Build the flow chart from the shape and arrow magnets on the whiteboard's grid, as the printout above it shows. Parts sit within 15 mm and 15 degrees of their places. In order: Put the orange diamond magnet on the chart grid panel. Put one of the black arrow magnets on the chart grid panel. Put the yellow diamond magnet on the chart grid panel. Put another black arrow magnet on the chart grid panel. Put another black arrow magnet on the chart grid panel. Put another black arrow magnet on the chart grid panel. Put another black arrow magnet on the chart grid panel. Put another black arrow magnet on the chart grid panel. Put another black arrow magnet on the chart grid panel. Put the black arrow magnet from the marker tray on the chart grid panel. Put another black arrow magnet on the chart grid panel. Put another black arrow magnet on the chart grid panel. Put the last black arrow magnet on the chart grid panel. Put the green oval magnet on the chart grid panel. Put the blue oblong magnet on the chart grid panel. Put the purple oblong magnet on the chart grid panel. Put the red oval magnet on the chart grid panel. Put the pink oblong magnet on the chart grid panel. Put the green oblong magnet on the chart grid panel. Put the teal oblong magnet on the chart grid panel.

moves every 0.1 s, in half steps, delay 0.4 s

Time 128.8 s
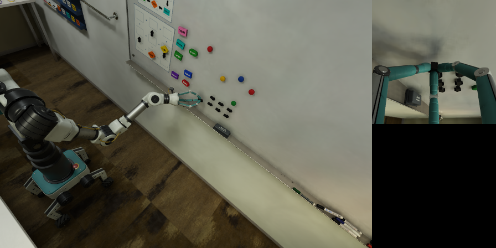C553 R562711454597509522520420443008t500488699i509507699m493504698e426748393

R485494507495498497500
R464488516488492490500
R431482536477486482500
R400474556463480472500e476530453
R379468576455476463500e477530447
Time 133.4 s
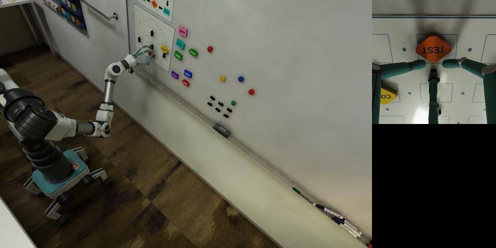C553 R476688530564492576431450552034t500477699i520512699m478511699e417746403

R399420327483506487500t500504500i496498500m506495498e501528447
R491464355464516466500e558506435
R585504392442526449500t500499500i500499500m503497499e612486420
R632524408431530441500t500503499i495497499m507496498
R643524414427530440500t500499500i501500500m501500500
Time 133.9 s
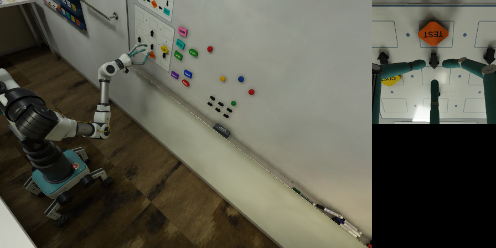C553 R469683523564492577431450553036t500477699i520512699m478515701e415749400

R643524414425530440500t500504500i495497499m504497499
R644524416421528443500t500506499i493496498m506496498
R644526418419528445500t500499501i501501501m498501501
R644524418416526450500t500498501
R644526418414526452500
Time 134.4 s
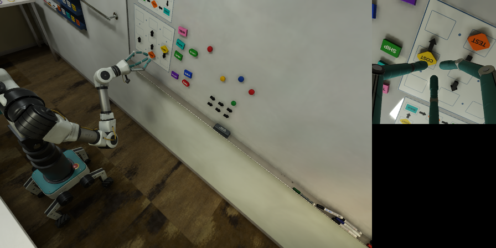C553 R477679494573496569431495573022t500481699i515509699m486508699e433748385

R644524418413526456500
R646526418412524459500
R646524418410524463500
R646526418409522465500
R646524418407522468500
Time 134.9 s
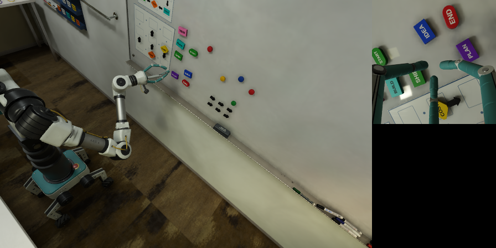C553 R508685477584500555456559568023t500482699i516509700m485509700e455735364

R646526418406520472500
R638522421410520475500
R629522427415518480500
R609518438428514484500
R585512451441510490500
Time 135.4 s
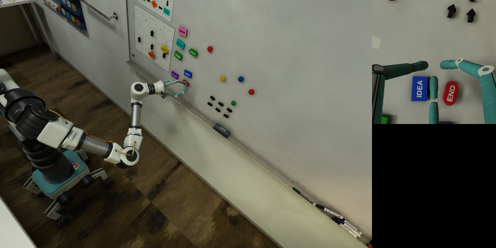C553 R539691460592504538486597522024t500482699i516510700m484509700e467718348

R555506468462506492500
hold
R507500495492502499500
hold
hold
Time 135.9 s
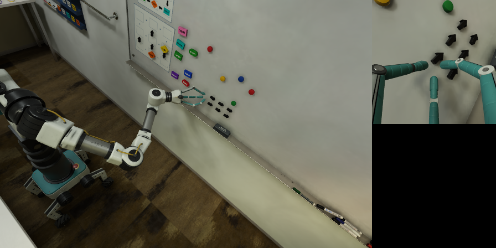C553 R564696447597507525500596471024t500482699i516510700m484509700e472707343

hold
R517498507500500498500
R537500514
R546500520
R538498522
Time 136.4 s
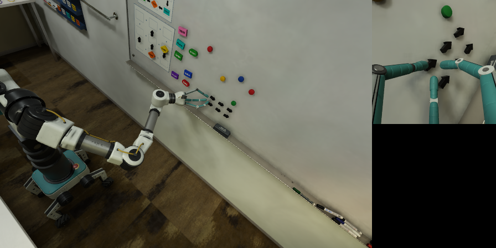C553 R569697443597508521501591458024t500482699i516510700m484509700e473706343

R521496517
R510496510
R505496507
R503496506
hold
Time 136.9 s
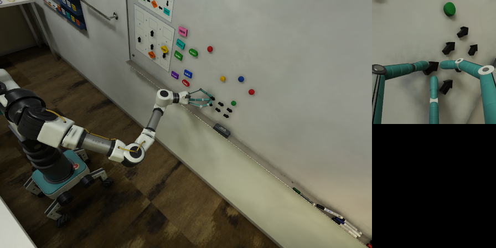C553 R576697446597508521502591458024t500482699i516510700m484509700e473706347

hold
Rt500498501
Rt500503501i495497500m504496500
hold
Rt500504501i495497500m504497500
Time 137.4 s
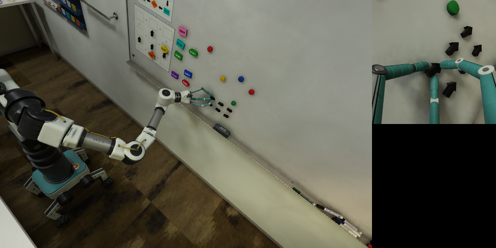C553 R578697448597507521502591458022t500484699i516510700m485510700e474706350

R498498502t500501500i499499499m501499499
Rt500503498i495497497m506495497
Rt500505497i492495496m509493496
R495498497t500505498i493496498m508494497
R488496490i495498499m506495498
R478496479t500504499i497499499m505496498
R470496469t500503499i499500500m504496498
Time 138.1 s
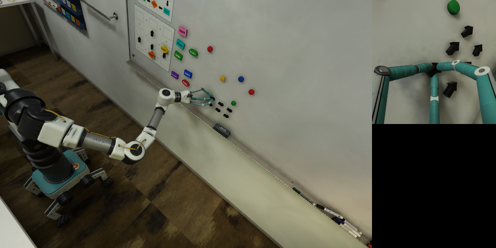C553 R578697448597507521502591458011t500489699i510506698m489508699e474706350

R470496469i501500500
Rm504495498
R488496490
Rt500503500i501500501m503495499
hold
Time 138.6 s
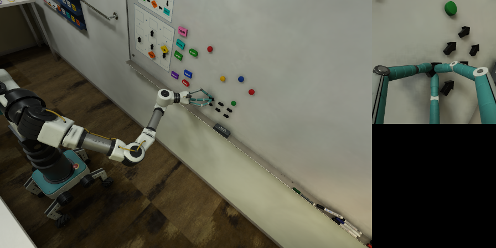C553 R576697446597508521502591458008t500489698i506504697m490507699e473706347

Ri499500500
R492494503t500503499
R474488513
R450478527500498498500
R417464549
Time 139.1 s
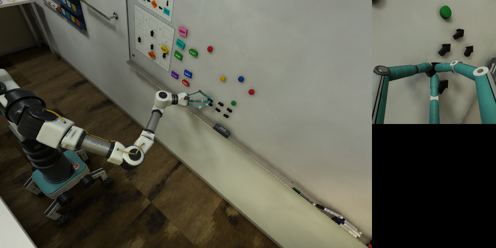C553 R573697443597508521502591458009t500488699i508504698m489507699e473706343

R392452570497498496500
R377444586497498496500e502508571
R372442595497498496500
R375440599497498496500
R375442601
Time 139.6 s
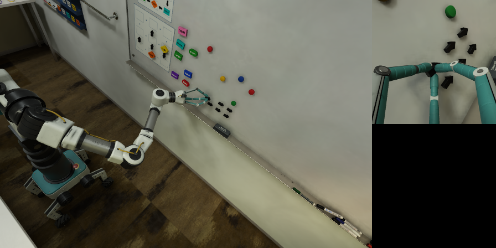C553 R567695446597507522503591458009t500488699i507504698m489507699e473706345

R377442601497498496500
R375442601
R377442601497496496500
R377442601
R377442601497496496500
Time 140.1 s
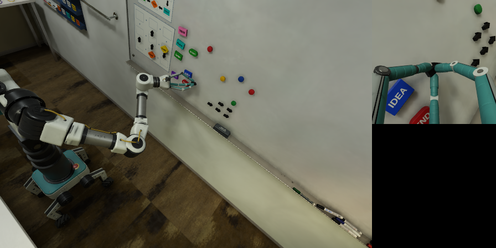C553 R543684464597506523505590457009t500488699i507504698m489507699e473708362

R377442601
R377442601497498496500
R377442601497498496500
R375442601497496496500
R377442601497496496500
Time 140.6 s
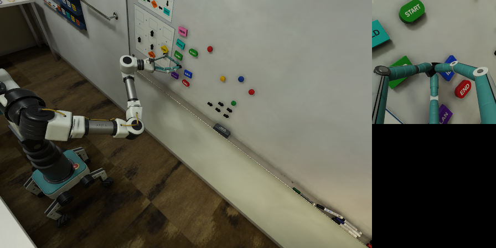C553 R518673485597504525508589456009t500488699i507504698m489507699e467707387

R377442601497496496500
R378442603497496496500
R378442605
R382442606499496496500
R392444604499496496500
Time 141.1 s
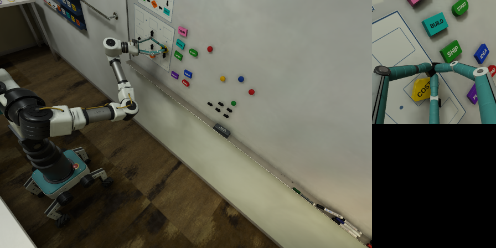C553 R494662505596503527510588454009t500488699i507504698m489507699e456700412

R406450600497496496500
R428460586
R447468570
R476480551
R501488538500496498500
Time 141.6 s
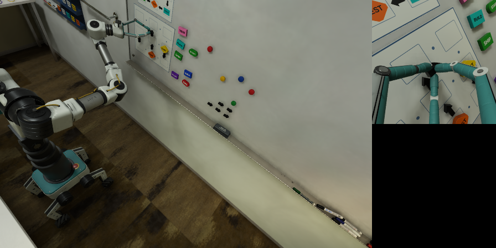C553 R470651526596501528513587453009t500488699i507504698m489507699e438689433

R513496526
R513498518500494500500t500502499m503497499
R508498509500488500500t500501500m501499500
R503498504500478500500t500499500i501500500m499500500
R500500500500464500500t500499500i501500500m499500500
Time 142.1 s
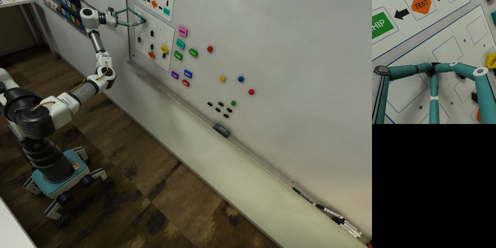C553 R461645540596500529514587452009t500488699i507504698m489507699e424680442

R498500500500454500500t500498500i502501501m498500500
R494500501500446500500t500497500i501500500m498501500
R490500502500444500500t500494500i504502500m495503499e589538430
R490500502500450500500t500491500i507503501m493504500
R492500499500458500500i507503501m494503500
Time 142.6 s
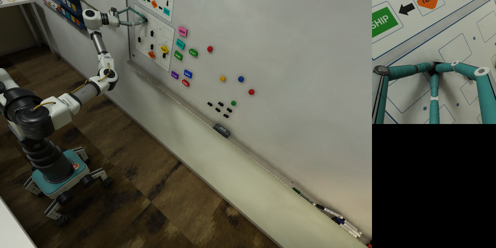C553 R462645543592500539520587454012t500487699i509506698m488508700e429682440

Ri505502501
Ri503501501
R498500502500494498500i502500502
hold
Ri500499502
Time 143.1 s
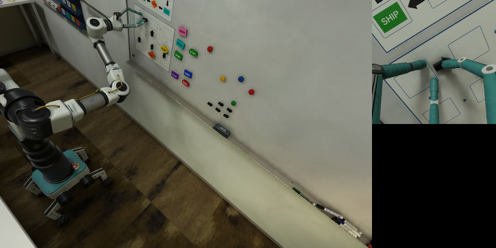C553 R459645544574500568534587463032t500477699i520512698m481512700e445689428

Ri500498501
R503500506i500498501
R505500507i499498501
R508500511i499497501
R508498513i499497501
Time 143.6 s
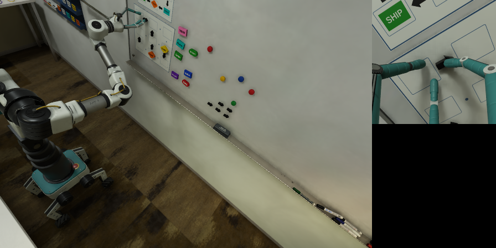C553 R458645544570499572536587466036t500477699i522514700m480512700e447690425

R473476472i499496501
R409436400
R356404328t500502500i498497500m502499500
R396430313500504500500t500505500i495498499m504497500
R488492348500510500500
R581554394498516502500t500504499i492497498m505497498
